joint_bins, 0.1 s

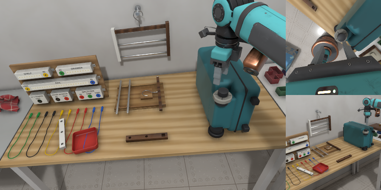R joints 2 -5 87 0 98 148, 588 -22 1136, 0 0 -100, 49 -87 0, 58. Camera 160 393 1570, 72 -22 -66, -39 -91 -12

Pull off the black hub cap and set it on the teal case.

131 128 132 128 124 125 135
